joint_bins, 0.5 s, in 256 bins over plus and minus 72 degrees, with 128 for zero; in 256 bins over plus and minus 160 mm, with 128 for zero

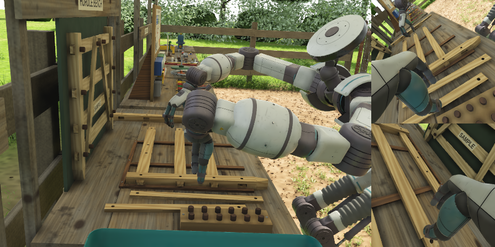R joints 142 50 -109 103 85 -45 20, 814 -162 77, 2 -1 -100, 81 59 1, 54, tips 22 21 153, 30 95 155, 6 95 154. L joints 116 64 -64 66 117 -101 -82, 747 545 136, 0 0 -100, 1 100 0, 42, tips 21 -27 153, 30 -90 154, 6 -89 154. Torso joints 279. Base. Camera 834 1540 588, -3 -96 -29, -100 2 5

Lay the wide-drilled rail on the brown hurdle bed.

118 141 141 108 173 114 45 115 128 128 128 128 128 128 128 128 128 128 128 128 128 128 128 128 91 128 128 128 128 128 128 128 128 128 128 128 128 128
